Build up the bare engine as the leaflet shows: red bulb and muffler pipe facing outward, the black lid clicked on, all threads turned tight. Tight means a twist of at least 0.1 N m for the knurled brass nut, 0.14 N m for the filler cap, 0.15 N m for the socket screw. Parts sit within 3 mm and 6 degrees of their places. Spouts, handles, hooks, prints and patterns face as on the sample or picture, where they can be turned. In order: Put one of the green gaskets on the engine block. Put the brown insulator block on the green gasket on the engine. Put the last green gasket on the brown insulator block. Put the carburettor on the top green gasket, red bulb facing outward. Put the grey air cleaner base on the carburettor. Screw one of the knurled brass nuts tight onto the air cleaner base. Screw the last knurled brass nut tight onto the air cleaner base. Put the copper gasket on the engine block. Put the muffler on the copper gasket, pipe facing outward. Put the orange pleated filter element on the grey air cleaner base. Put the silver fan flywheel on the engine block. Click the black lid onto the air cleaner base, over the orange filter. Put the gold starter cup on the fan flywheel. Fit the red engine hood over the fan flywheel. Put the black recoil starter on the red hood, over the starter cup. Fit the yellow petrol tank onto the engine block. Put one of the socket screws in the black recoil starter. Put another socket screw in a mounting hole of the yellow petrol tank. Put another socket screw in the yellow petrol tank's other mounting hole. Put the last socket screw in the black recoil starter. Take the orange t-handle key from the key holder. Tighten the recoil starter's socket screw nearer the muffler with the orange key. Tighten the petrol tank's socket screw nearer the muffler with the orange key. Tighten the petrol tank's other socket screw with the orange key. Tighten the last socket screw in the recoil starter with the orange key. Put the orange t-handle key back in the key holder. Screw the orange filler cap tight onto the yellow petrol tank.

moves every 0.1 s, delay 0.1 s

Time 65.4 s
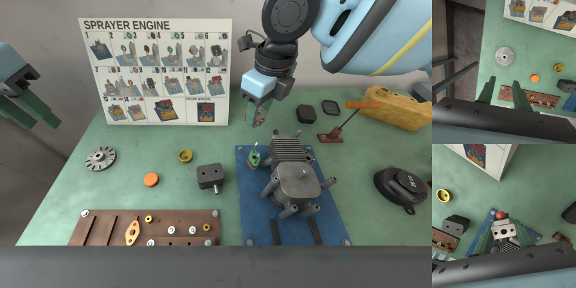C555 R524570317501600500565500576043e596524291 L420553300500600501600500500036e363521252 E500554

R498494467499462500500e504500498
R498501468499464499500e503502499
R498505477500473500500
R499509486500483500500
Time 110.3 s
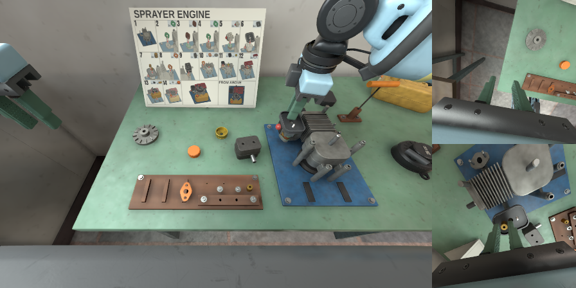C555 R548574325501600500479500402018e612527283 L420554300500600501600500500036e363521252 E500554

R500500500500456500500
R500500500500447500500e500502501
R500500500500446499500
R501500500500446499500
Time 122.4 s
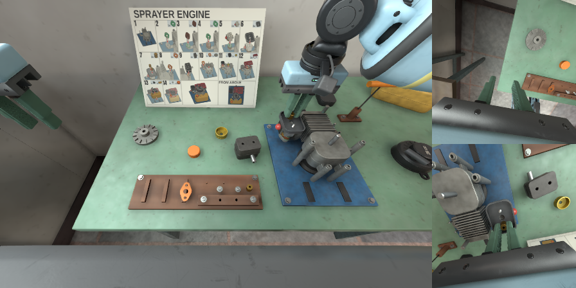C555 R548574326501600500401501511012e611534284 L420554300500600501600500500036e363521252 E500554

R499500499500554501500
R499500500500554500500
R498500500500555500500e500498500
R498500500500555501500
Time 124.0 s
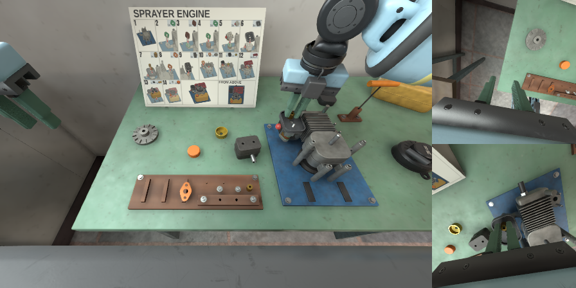C555 R548574325501600500596499473012e612529283 L420553300500600501600500500036e363521252 E500554

R499499501501554500500e499495500
R499499501501555501500
R499499501501555501500
R499499501501555501500e500497500
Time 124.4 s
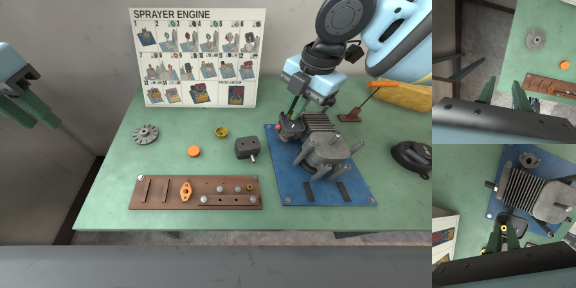C555 R548574325501600500546499411012e612529283 L420554301500600501600500500036e363521253 E500554

R500500500500495500500
hold
hold
hold
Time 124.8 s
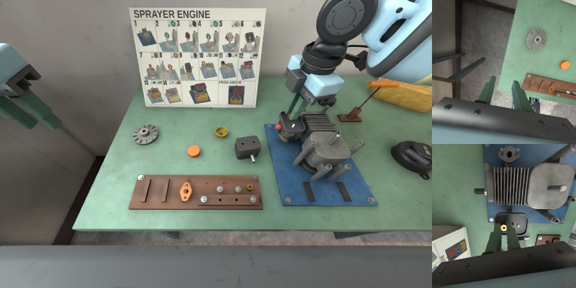C555 R548574325501600500529500404012e612529283 L420554300500600501600500500036e363521252 E500554

hold
R500500500500500500510
R500500500500500500506
hold
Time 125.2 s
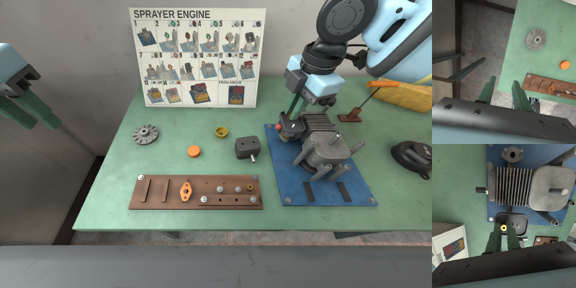C555 R548574325501600500531499405020e612529283 L420554300500600501600500500036e363521252 E500554

hold
R500500500500499500500
R500500500500485500500
R500500500500467500500
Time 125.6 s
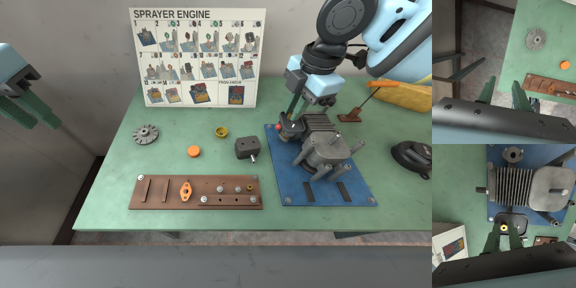C555 R548574325501600500534499406018e612529283 L420554300500600501600500500036e363521252 E500554

R500500500500457500500e500500500
R500500500500454500500
R500500500500454500500
R500500500500455499500
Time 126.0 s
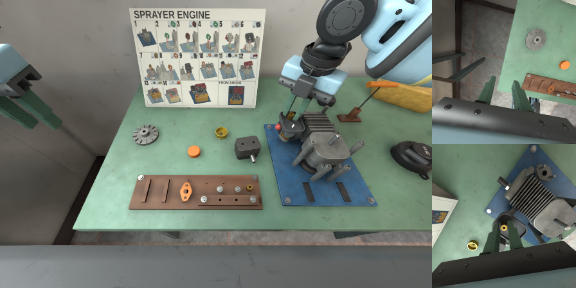C555 R548574325501600500583499445018e612530283 L420554301500600501600500500036e363521253 E500554

R500500500500470499500
R500500500500488500500
hold
R500500500500500500482
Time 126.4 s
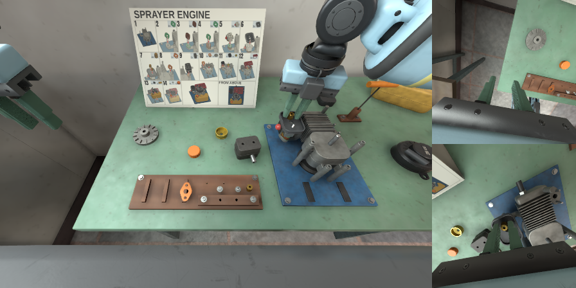C555 R548574325501600500598499478018e612531283 L420554300500600501600500500036e363522252 E500554

hold
hold
hold
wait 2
R500500500500514500500
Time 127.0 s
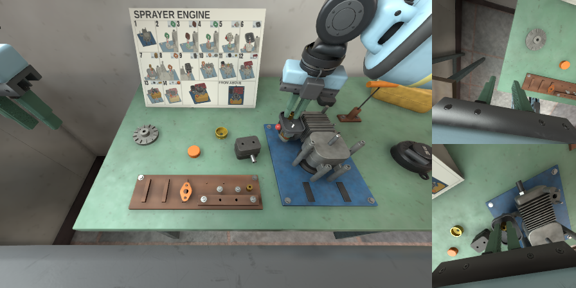C555 R548574325501600500598499478012e612531283 L420554301500600501600500500036e363522252 E500554

R500500500500527500500e501496499
R500500500500532500500
R500500500500532500500
R500500501500532500500
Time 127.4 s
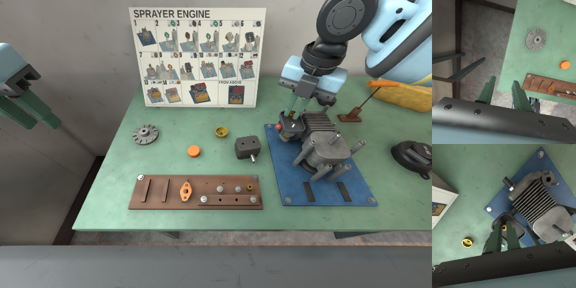C555 R548574325502600500582499443012e612530283 L420554300500600501600500500036e363521252 E500554

R500500501500531500500
R500500500500489500500
hold
hold
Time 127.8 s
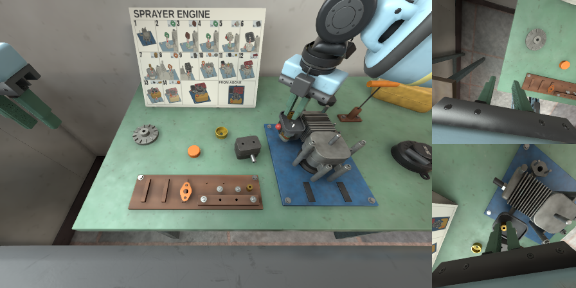C555 R548574325502600500576499435012e611530283 L420554300500600501600500500036e363521252 E500554

hold
hold
R500500500500510500500e501497499
R500500500500518500510
R500500500500513500506
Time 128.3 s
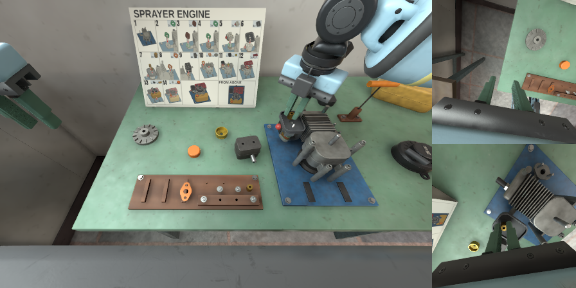C555 R548574325502600500573499432012e612530283 L420554300500600501600500500036e363521252 E500554

hold
hold
hold
hold
R499490498500496500500
